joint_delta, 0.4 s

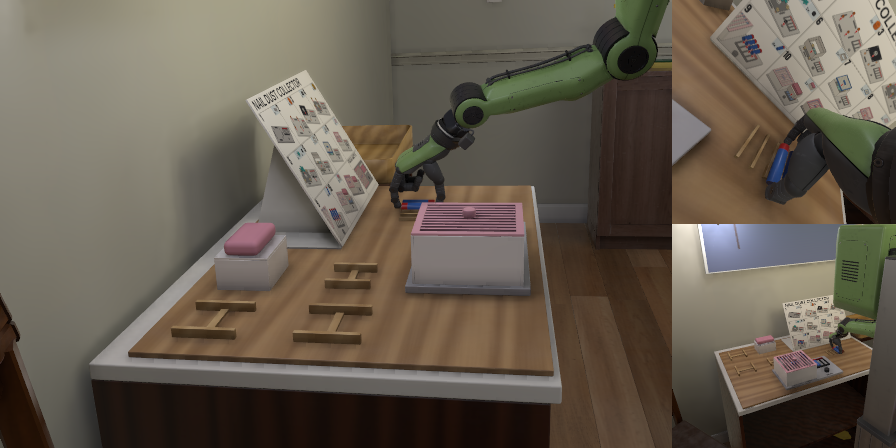R joints 0 21 76 -43 15, 466 -375 810, -5 -21 -98, 98 -22 0, 45, tips 15 5 125, 15 87 125, 6 44 74, -10 41 66. Torso joints 868. Base. Camera 628 1111 1238, 0 -95 -30, -100 2 -6

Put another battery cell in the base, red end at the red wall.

R500500500500500481t500507500i500491500m500500499r500500499 B500500500
